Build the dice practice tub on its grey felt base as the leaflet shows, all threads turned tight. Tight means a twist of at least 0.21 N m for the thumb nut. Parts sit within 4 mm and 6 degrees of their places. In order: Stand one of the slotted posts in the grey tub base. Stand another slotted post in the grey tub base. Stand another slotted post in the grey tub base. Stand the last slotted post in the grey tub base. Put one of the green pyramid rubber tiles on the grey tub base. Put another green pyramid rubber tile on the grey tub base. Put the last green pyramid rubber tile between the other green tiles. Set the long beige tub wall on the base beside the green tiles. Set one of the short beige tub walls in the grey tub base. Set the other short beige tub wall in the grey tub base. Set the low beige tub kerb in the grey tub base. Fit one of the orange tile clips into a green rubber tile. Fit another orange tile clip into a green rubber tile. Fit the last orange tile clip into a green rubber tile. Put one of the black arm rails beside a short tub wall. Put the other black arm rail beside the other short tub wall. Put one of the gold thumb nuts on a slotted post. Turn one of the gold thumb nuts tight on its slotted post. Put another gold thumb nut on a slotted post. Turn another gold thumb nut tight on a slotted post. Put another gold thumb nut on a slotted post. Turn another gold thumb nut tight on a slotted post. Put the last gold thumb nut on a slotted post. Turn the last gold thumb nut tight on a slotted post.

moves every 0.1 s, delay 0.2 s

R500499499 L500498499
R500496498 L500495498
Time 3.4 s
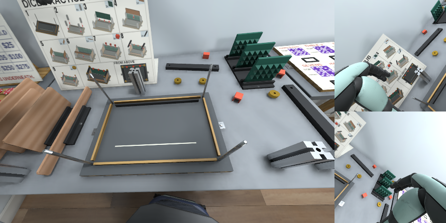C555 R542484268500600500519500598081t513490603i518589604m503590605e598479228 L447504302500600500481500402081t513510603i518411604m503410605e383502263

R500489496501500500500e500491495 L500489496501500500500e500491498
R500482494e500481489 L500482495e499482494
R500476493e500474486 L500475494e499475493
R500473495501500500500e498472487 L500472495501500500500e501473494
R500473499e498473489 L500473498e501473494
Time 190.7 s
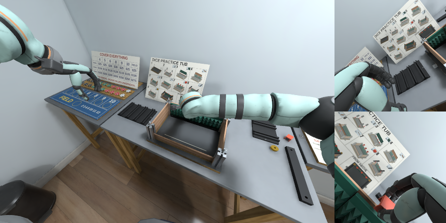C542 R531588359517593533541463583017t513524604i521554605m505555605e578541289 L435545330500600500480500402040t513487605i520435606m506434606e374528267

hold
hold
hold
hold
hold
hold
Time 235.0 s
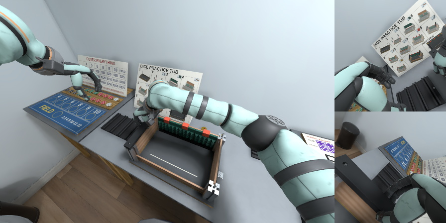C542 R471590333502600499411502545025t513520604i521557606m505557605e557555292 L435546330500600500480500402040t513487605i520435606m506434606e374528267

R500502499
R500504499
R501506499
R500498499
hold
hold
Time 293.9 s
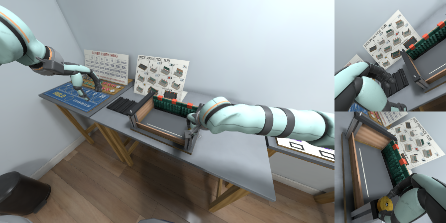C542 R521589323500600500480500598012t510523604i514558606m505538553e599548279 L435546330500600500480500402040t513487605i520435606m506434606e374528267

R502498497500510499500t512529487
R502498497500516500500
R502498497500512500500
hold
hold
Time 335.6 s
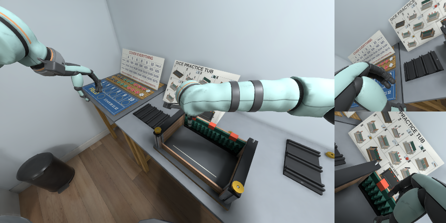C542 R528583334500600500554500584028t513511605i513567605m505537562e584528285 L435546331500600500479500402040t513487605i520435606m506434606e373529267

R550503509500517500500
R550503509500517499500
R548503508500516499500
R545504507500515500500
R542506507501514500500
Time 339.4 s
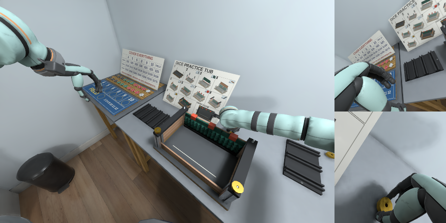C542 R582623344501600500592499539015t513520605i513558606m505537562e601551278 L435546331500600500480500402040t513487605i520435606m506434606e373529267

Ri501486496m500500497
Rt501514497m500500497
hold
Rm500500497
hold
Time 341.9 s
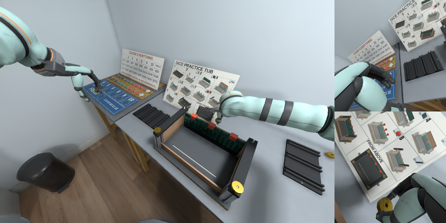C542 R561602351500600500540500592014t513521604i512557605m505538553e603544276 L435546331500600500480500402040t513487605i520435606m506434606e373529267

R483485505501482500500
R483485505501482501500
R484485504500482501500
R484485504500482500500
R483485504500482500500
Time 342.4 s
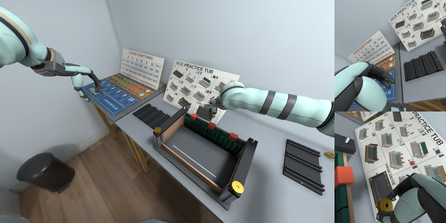C542 R550594354500600500503500600014t512521604i512557605m505538553e602543277 L435546331500600500480500402040t513487605i520435606m506434606e373529267

R483485504501482501500
R484485504501482500500
R484485504500481500500
R483485504500481500500
R483485504500482500500
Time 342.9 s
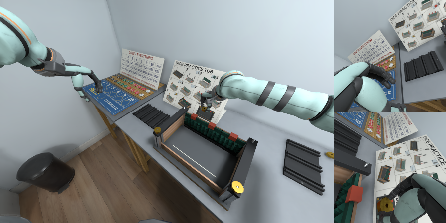C542 R542587357500600500471500596014t512521604i512557605m505538553e599542279 L435546331500600500480500402040t513487605i520435606m506434606e373529267

R483485504500482501500
R484485504501482501500
R484485504501482500500
R484486504501482500500
R484486503501483500500
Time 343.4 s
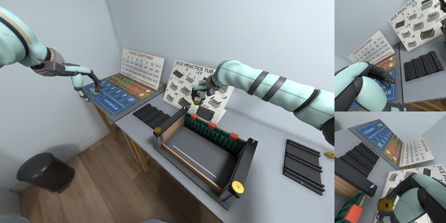C542 R532579360499600500440499580014t512521604i512557605m505538553e592543283 L435546331500600500480500402040t513487605i520435606m506434606e373529267

R486488503500485500500
R487491503500486500500
R488496502501486500500
R488501502501487500500
R491511502500490500500
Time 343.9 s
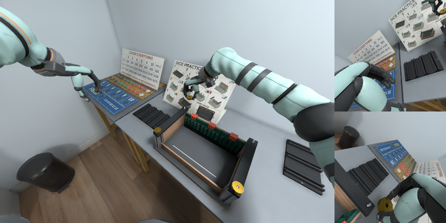C542 R523574363499600500418499558014t512521604i512557605m505538553e581543288 L435546331500600500480500402040t513487605i520435606m506434606e373529267

R494521501500493500500
R497522500501496500500
R500517499
R501508498
R501502497500500500500
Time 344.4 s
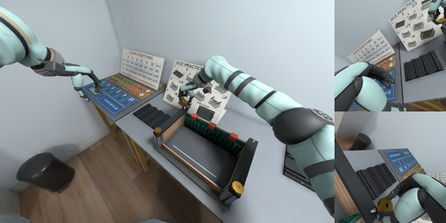C542 R519583364499600501411499545014t512521604i512557605m505538553e573548290 L435546331500600500480500402040t513487605i520435606m506434606e374529267

hold
hold
hold
hold
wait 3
R501501497
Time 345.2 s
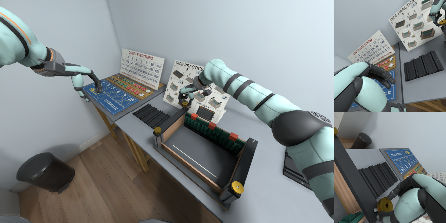C542 R519585364500600501411499545014t512521604i512557605m505538553e574550290 L435546331500600500480500402040t513487605i520435606m506434606e373529267

R501504496499500500500
R501505497
R501505498
R501504498
R501504498
hold
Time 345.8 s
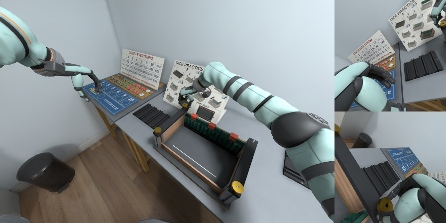C542 R519588363500600499411500545014t512521604i512557605m505538553e574552290 L435546331500600500480500402040t513487605i520435606m506434606e373529267

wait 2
Rt500507499i501493499
Rt500499500i500499500
Ri500501500
R501499498t500498500i500501500
Rt500498500i500502500
Rt500497500i500502500
Rt501496500i501505500m500499504
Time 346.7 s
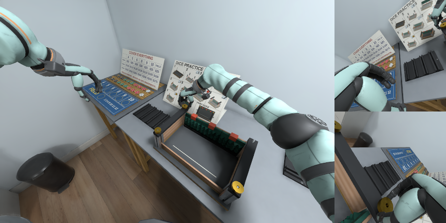C542 R519589363500600500411500545017t511519604i512559606m505538553e574553290 L435546331500600500480500402040t513487605i520435606m506434606e374529267

Rm500500505
Rm500500505
Ri500501500m500500505
R497498500m500500504
R492498503501500500500m500499504
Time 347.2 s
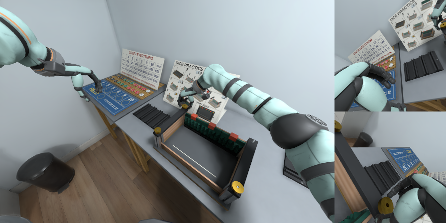C542 R519589363500600499411500545023t512515604i513564606m505537558e574553290 L435546331500600500480500402040t513487605i520435606m506434606e373529267

R490499502
R491499496
R491499494
R490499496t502508500
R488498499t502510500
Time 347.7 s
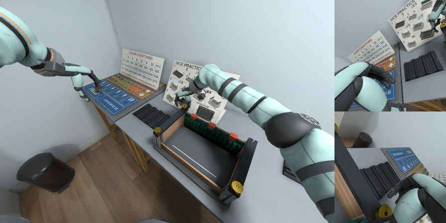C542 R515589364500600500411500545030t511508604i513564606m505536562e570552291 L435546331500600500480500402040t513487605i520435606m506434606e373529267

R488498504t501513500
R491499509t499514499
R497499512t495514499
R503499512
R509499510t491505499
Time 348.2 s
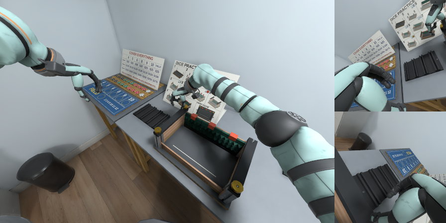C542 R510589366500600500411500545022t520516605i513564606m505536562e565552293 L435546331500600500480500402040t513487605i520435606m506434606e374529268

R513499505t494500500
R514498498t495496500
R512498493t498494501
R510498490t500491501
R506499488t502488502e520502498
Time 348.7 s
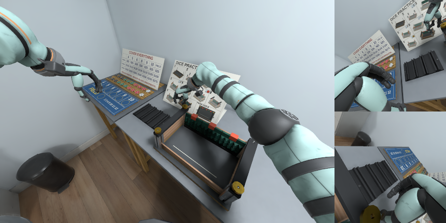C542 R515589370500600500411500545012t509526603i513564606m505536562e560550292 L435546331500600500480500402040t513487605i520435606m506434606e374529267

R502499486t505488502
R498499486500500500500t508489502
R494498487t511494501
R491498490t512499500
R488499494t511503500
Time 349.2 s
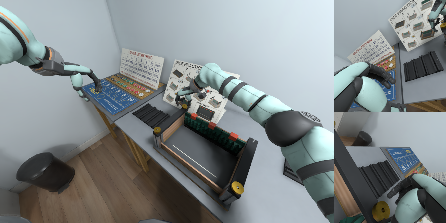C542 R516589364500600501411500545030t507508605i513564606m505536562e571551291 L435546330500600500480500402040t513487605i520435606m506434606e373528267

R488499499t508506500
R489499503t504509500
R492498508t500509500
R497498511t498508500
R503499511t494507500
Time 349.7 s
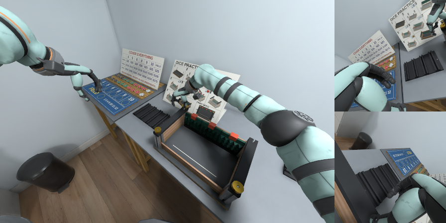C542 R511589365500600500411500545028t521510605i513564606m505536562e568551292 L435546331500600500480500402040t513487605i520435606m506434606e374528267

R509499509t491504500
R513499505t490500500
R516500500t491496500
R516500495t491492501
R513500490t493487501
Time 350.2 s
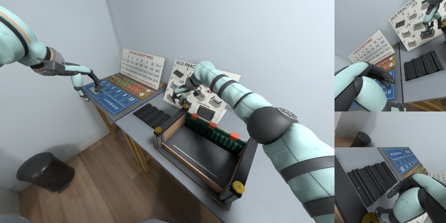C542 R514589370500600500411500545011t515527603i513564606m505536562e560549292 L436546331500600500480500402040t513487605i520435606m506434606e374529267

R509500487t496483502
R504500485t501481502
R498499485t505483502
R494499487t508490501
R492499491t510496501
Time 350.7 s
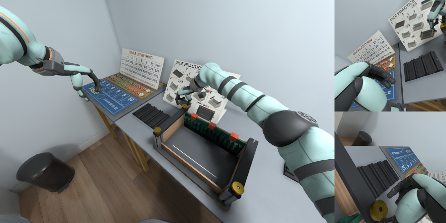C542 R516589365500600501411500545026t503512603i513564606m505536562e568551291 L435546330500600500479500402040t513487605i520435606m506434606e373528267

R490499495t508501501
R490499500t506505501
R491498504t504508501
R493498507t501511500
R497498511t498513500
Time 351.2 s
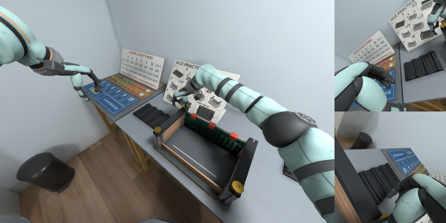C542 R511589364500600500411500545035t518503605i513564606m505536562e567552292 L435546331500600500480500402040t513487605i520435606m506434606e373528267

R502498512t494514500
R509499510t490512499
R514499506t488506499
R516499500t488500500
R516499495t490495501
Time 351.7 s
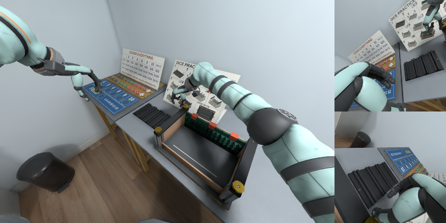C542 R512589370500600500411500545016t520522604i513564606m505536562e559550293 L435546331501600500480500402040t513487605i520435606m506434606e374529268

R513500490t492490502
R508500487t496486502
R504499486t501483502
R499500486t504484502e511500498
R495499487t511488502e507499499
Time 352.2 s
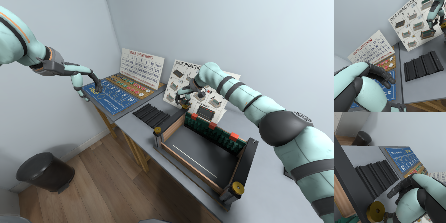C542 R517589366500600501411500545019t501519603i513564606m505536562e569552291 L435546330500600500479500402040t513487605i520435606m506434606e373528266

R492498490
R490499494t513500501
R489498499t511505500
R489499504t509509500
R492499508t505512500
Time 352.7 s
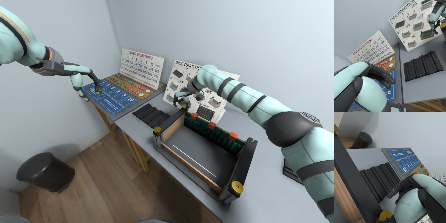C542 R513589363500600501411500545035t512503604i513564606m505536562e570551291 L435546331500600500480500402040t513487605i520435606m506434606e373528267

R496498510t500514500
R502499511t496512500
R509499510t492510500
R514499506t490505500
R516500500t490500500
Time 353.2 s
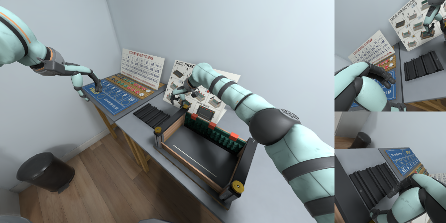C542 R511589369500600500411500545020t523518604i513564606m505536562e561550293 L435546331500600500480500402040t513487605i520435606m506434606e374529268

R516500495t491495501
R513500490t492489502
R509500487t495483502
R506500486t499479503
R506500486t503475503
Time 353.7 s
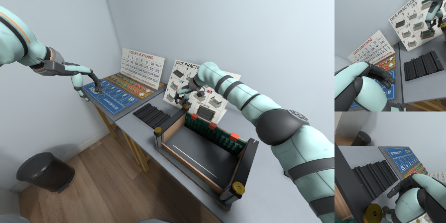C542 R516589368500600501411500545006t508531601i513564606m505536562e565550291 L436546330500600500480500402040t513487605i520435606m506434606e374528267

R511500486t509476503
R510499488t513484502
Rt507499501
R501500499t503507501
Rt501510500
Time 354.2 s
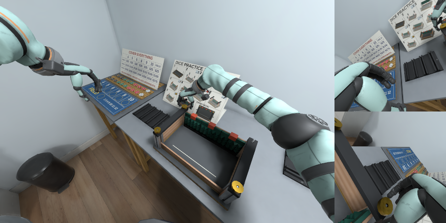C542 R519589363500600501411500545034t512504604i513564606m505536562e574553291 L435546331500600500480500402040t513487605i520435606m506434606e373528267

hold
hold
hold
R502497497
hold
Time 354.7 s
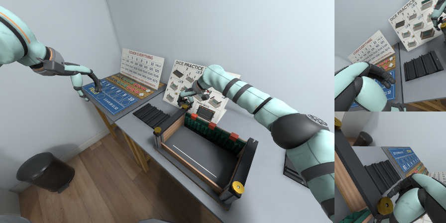C542 R519590363500600500411500545024t513514604i513564606m505536562e574553290 L435546331500600500480500402040t513487605i520435606m506434606e373528267

hold
hold
R495499502
R490499504
R489499499
R490499493500500500500
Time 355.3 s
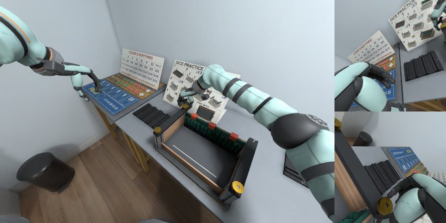C542 R518590364500600500411500545024t513514604i513564606m505536562e573552290 L435546331500600500480500402040t513487605i520435606m506434606e373528267

R489499493t501507500
R487498496t501509500
R486498501t501511500
R488499507t499512499
R493499513t497512499
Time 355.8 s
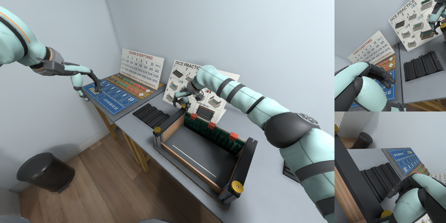C542 R512590363500600500411500545030t514507605i513564606m505536562e569552291 L435546331500600500480500402040t513487605i520435606m506434606e373528267

R499499515t495508499
R507499513
R513498508t498497500
R515498501t500495501
R515498495t501494501
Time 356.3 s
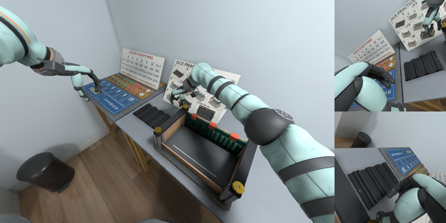C542 R511590370500600500411500545017t512520604i513564606m505536562e556550292 L435546331500600500480500402040t513487605i520435606m506434606e374529267

R513498490
R510499486t502493501
R505499485t504493500e523503497
R499498485
R494498485t507497500
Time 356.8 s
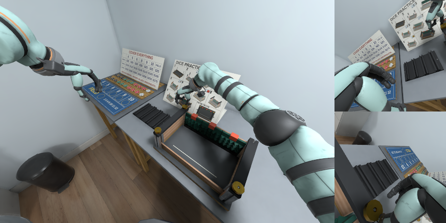C542 R517590367500600500411500545022t508516604i513564606m505536562e567551291 L435546330500600500479500402040t513487605i520435606m506434606e373528267

R491499487t507501500
R489499492t507504500
R487499496t505507500
R487498501t502508500
R489498507t500508500
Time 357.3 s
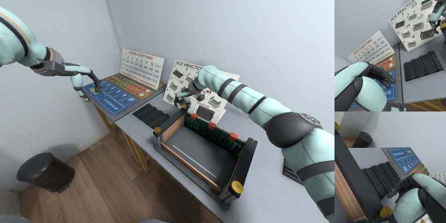C542 R514590363500600500411500545030t515508604i513564606m505536562e571552291 L435546331500600500480500402040t513487605i520435606m506434606e373528267

R493499512t498507500
R499499514t495504500
R507499512t494501500
R513499508t494499500
R516499502t495497500
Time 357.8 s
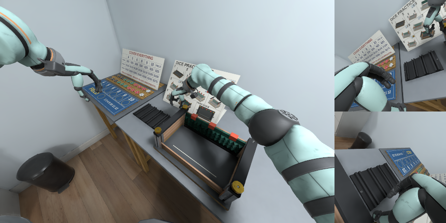C542 R510590368500600500411500545020t518518604i513564606m505536562e558550293 L435546331500600500480500402040t513487605i520435606m506434606e374529267

R517498496t496494500
R514498490t498493500
R509499486t500493500
R504498485
R500498485t504495501
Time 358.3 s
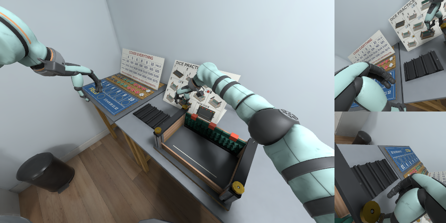C542 R516590370500600500411500545020t509518604i513564606m505536562e562551292 L435546331500600500479500402040t513487605i520435606m506434606e374529267

R503498487t506498501
R507498490t508500501
R507499494t505502501
Rt501503500
R502498499
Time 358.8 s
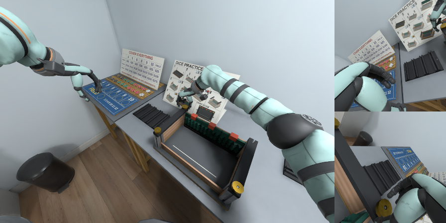C542 R519590364500600500411500545027t513511605i513564606m505536562e574553290 L435546331500600500480500402040t513487605i520435606m506434606e374528267

hold
hold
hold
R500498498500505500500
R500497498500510500500
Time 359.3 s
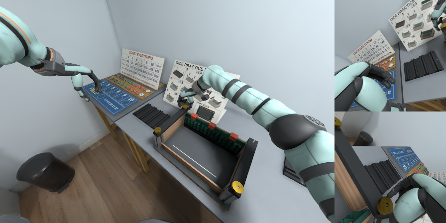C542 R519590364500600500411500545024t513514605i513564606m505536562e574553290 L435546331500600500480500402040t513487605i520435606m506434606e373529267

R501496497500511500500
R501496497500511500500e507493499
R501497498500507500500
hold
hold
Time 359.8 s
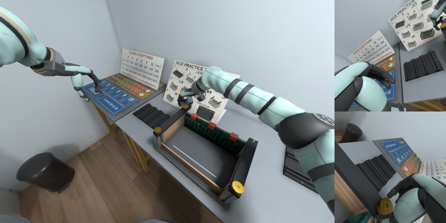C542 R519589363500600500420500560024t513514605i513564606m505536562e577551289 L435546331500600500480500402040t513487605i520435606m506434606e373529267

Rt500503500i500497500
Rt500505500i500495500
Ri500494500
Rt500505500i500494500
Rt500504500i500494500
Rt500504500i500499500
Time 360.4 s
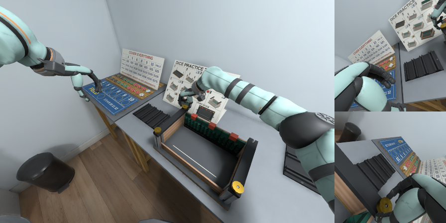C542 R519589363500600500420500560017t513519605i513559606m505536562e578551289 L435546331500600500480500402040t513487605i520435606m506434606e373528267

Rt500505499i501493498
Rt501517495i503481494m500500498
Rt503528489i505470487m500500497
Rt503532487i505467485
R501498498500501500500t503532486m500500497
R502498498500508500500i506468485m500500497
R504498498500516500500
R504498497500519500500m500500497
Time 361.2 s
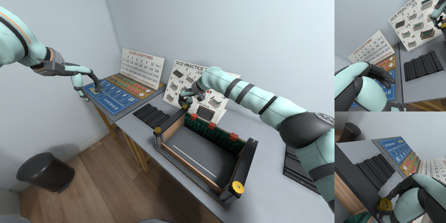C542 R519589363500600500422500562012t513522604i513557605m505536559e579550289 L435546331500600500480500402040t513487605i520435606m506434606e374528267

R503498497501518500500
R503498498501511500500
R503498498500504500500t505530487m500500498
hold
hold
